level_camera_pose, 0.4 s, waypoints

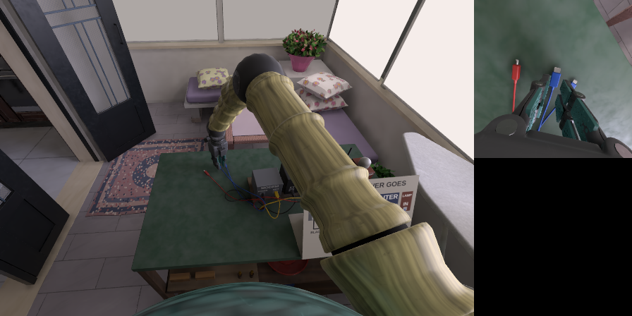R -91 810 771, 0 100 1, 81 -1 58, 21. Base. Head -12 45. Camera 851, 0 71 71, 100 0 0
R477703443500600501581499558021 B500500500 E500500

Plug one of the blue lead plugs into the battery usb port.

R478708442500600501578500562021
